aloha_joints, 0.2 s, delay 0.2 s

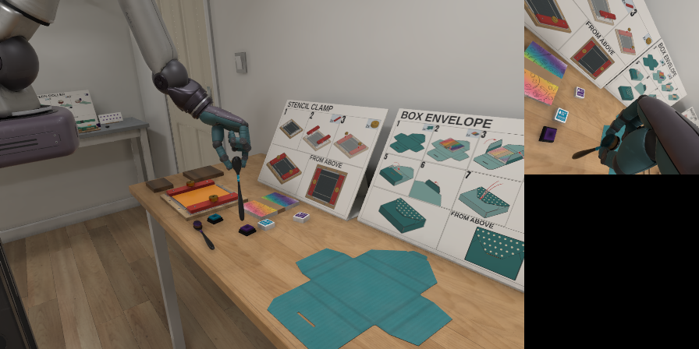R joints 26 37 9 127 36 -30 -52, 451 -181 189, -9 -32 -94, 97 -26 0, 8, tips 15 30 124, 16 61 126, 7 44 69, -10 41 61, -21 40 55. Torso joints 831. Base. Camera 82 -876 419, 50 80 -32, 83 -55 -8
[0.460, 0.646, 0.160, 2.224, 0.633, -0.522, -0.902, 0.08, 0.015, 0.030, 0.124, 0.016, 0.061, 0.126, 0.007, 0.044, 0.069, -0.010, 0.041, 0.061, -0.021, 0.040, 0.055, 0.831, 0.000, 0.000, 0.000]

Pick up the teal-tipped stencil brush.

[0.460, 0.650, 0.159, 2.217, 0.634, -0.519, -0.904, 0.00, 0.015, 0.035, 0.123, 0.016, 0.057, 0.125, 0.007, 0.044, 0.069, -0.010, 0.041, 0.060, -0.021, 0.040, 0.055, 0.831, -0.038, 0.041, -0.002]
